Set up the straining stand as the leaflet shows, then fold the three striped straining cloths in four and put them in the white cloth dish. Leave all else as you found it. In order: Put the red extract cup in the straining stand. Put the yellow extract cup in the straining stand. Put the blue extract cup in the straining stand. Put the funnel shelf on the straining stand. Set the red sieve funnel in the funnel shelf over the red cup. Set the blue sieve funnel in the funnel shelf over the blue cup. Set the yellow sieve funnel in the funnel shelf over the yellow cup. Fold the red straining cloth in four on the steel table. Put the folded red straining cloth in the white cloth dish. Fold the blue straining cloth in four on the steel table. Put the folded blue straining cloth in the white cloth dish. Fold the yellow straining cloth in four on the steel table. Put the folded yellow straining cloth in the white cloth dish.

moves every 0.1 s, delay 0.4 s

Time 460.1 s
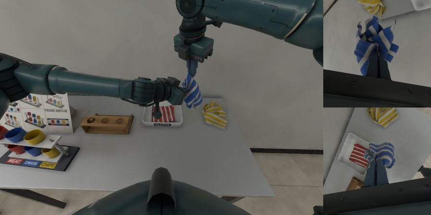C543 R530555354520595523565505424003e584515305 L526574352567543560436494576002e417533307 E500543

hold
hold
hold
hold
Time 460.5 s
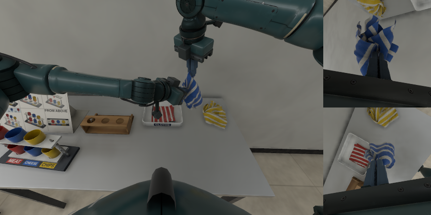C543 R530555354519595523565505424003e584515305 L526574352567543560436494576002e417533307 E500543

hold
hold
hold
L500501500500500500513
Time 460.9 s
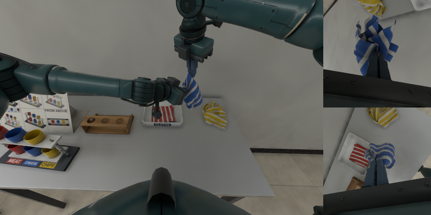C543 R530555354519595523565505424003e584515305 L526574352567543560436494576002e417533307 E500543

hold
L500500500
hold
L500499500500500500515
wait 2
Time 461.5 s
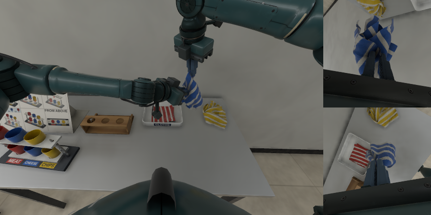C543 R530555354519595523565505424003e584515305 L526574352567543560436494576015e417534307 E500543

hold
L499500499500500500503
L496498496
L492495493500500500506
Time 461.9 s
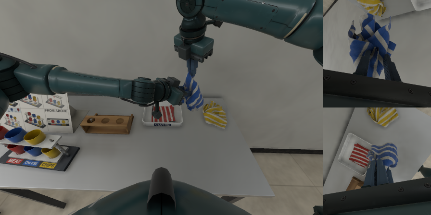C543 R530554354519595523565505424003e584515305 L526574352567543560436494576030e417533307 E500543

L488492490
L485492487499501500509e484489491
L483495485498500501500e485489491
L482499483497500501511e484491490
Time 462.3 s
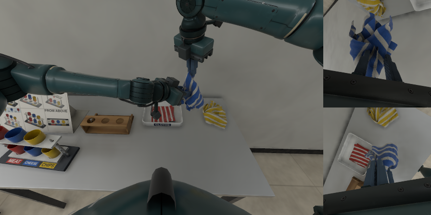C543 R530554354519595523565505424003e584515305 L525573351567543560436494576037e416533307 E500543

L482501483497500502500e482492489
L481503483496500502512e484495489
L482503484496500502500e485495489
L482503484496500502509e485493488
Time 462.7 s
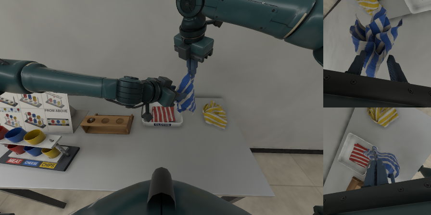C543 R530555354519595523565505424003e584515305 L518570345567544559436495576052e410530303 E500543

L484502486497500502500e485493488
L487501489498500501503e489495490
L490502491498500501500e490496492
L493501494498500501500
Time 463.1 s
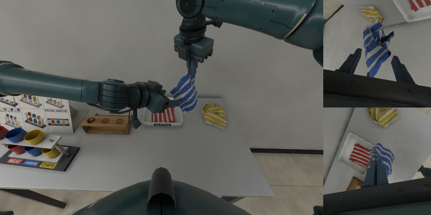C543 R530555354519595523565505424003e584515305 L510571338566550557436498577073e402527298 E500543

L497500497
hold
hold
hold
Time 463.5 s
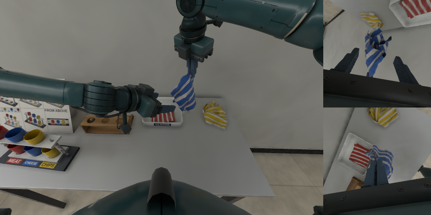C543 R530554354519595523565505424003e584515305 L505572333565553555436500577080e397524294 E500543

hold
hold
hold
hold
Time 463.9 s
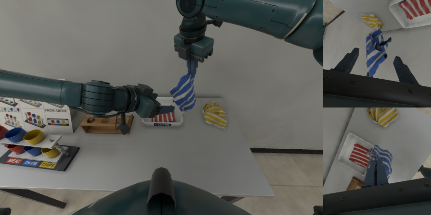C543 R530554354519595523565505424003e584515305 L504572332565553555436500577080e396524293 E500543

hold
hold
hold
hold
